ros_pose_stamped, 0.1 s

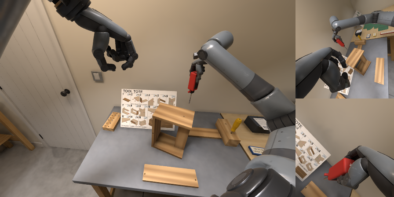R 518 -566 425, -3 -6 -100, 91 -41 0, 37, tips 18 20 123, 26 73 124, 6 74 124, -14 43 57. L 424 -116 581, 0 0 -100, -17 98 0, 5, tips 17 -32 107, 25 -61 109, 6 -44 74, -13 -40 66. Base. Head -29 34. Camera 128 -44 686, 73 -40 -56, -48 -88 0
right_pose: {position: {x: 0.5183, y: -0.5662, z: 0.4252}, orientation: {x: 0.839, y: 0.544, z: -0.028, w: 0.015}}
right_gripper: {position: 0.0372}
right_thumb: {thumb_x: 0.0177, thumb_y: 0.0201, thumb_z: 0.1233}
right_index: {index_x: 0.0259, index_y: 0.0734, index_z: 0.1245}
right_middle: {middle_x: 0.0056, middle_y: 0.0741, middle_z: 0.1244}
right_ring: {ring_x: -0.0135, ring_y: 0.0427, ring_z: 0.0568}
left_pose: {position: {x: 0.4237, y: -0.1157, z: 0.5814}, orientation: {x: 0.088, y: -0.996, z: 0.000, w: 0.000}}
left_gripper: {position: 0.0045}
left_thumb: {thumb_x: 0.0174, thumb_y: -0.0316, thumb_z: 0.1071}
left_index: {index_x: 0.0252, index_y: -0.0610, index_z: 0.1094}
left_middle: {middle_x: 0.0056, middle_y: -0.0442, middle_z: 0.0745}
left_ring: {ring_x: -0.0131, ring_y: -0.0400, ring_z: 0.0663}
base: {forward: 0.0000, left: 0.0000, turn_left: 0.000}
head: {pan: -0.501, tilt: 0.592}

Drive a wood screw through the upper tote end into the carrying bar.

right_pose: {position: {x: 0.5479, y: -0.5188, z: 0.4265}, orientation: {x: 0.828, y: 0.560, z: -0.022, w: 0.015}}
right_gripper: {position: 0.0227}
right_thumb: {thumb_x: 0.0228, thumb_y: 0.0619, thumb_z: 0.1062}
right_index: {index_x: 0.0239, index_y: 0.0474, index_z: 0.1164}
right_middle: {middle_x: 0.0056, middle_y: 0.0530, middle_z: 0.1164}
right_ring: {ring_x: -0.0135, ring_y: 0.0428, ring_z: 0.0568}
left_pose: {position: {x: 0.4236, y: -0.1148, z: 0.5815}, orientation: {x: 0.088, y: -0.996, z: 0.000, w: 0.001}}
left_gripper: {position: 0.0046}
left_thumb: {thumb_x: 0.0174, thumb_y: -0.0315, thumb_z: 0.1071}
left_index: {index_x: 0.0257, index_y: -0.0609, index_z: 0.1094}
left_middle: {middle_x: 0.0056, middle_y: -0.0443, middle_z: 0.0746}
left_ring: {ring_x: -0.0133, ring_y: -0.0400, ring_z: 0.0664}
